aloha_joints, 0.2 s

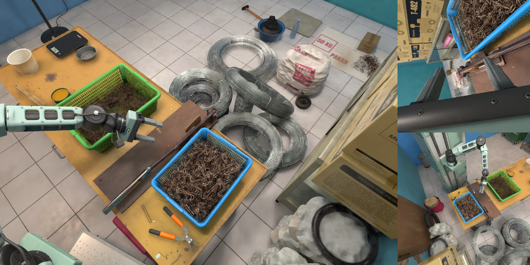R joints -61 74 -65 109 10 16 -28, 773 -151 222, 42 -73 -53, -53 28 -80, 70. Torso joints 763. Camera 432 -508 996, 46 23 -86, 43 -90 -1
[-1.060, 1.295, -1.130, 1.901, 0.177, 0.272, -0.484, 0.64, 0.763]

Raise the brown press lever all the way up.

[-1.048, 1.359, -1.137, 1.826, 0.297, 0.390, -0.396, 0.33, 0.763]
